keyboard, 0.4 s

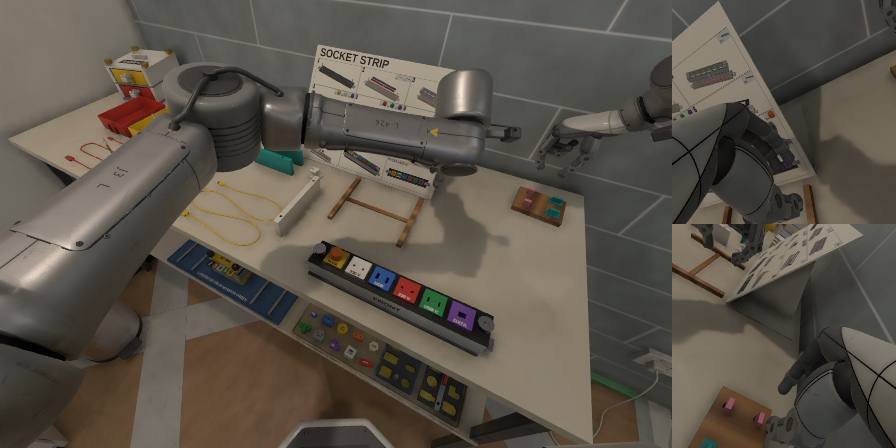R 505 414 536, 0 100 0, -75 0 66, 16, tips 15 28 134, 17 72 135, 7 47 80, -11 43 71. L 227 405 503, 1 100 -4, -22 -4 -97, 33, tips 15 -26 134, 26 -76 135, 7 -75 135, -11 -43 71. Base. Camera 1372, 0 75 66, 100 0 0

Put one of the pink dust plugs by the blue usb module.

R> d1 f28 w12 q6 x1 thumb 1 0 -1 index 1 1 -1 ring 1 0 -1 L> x1
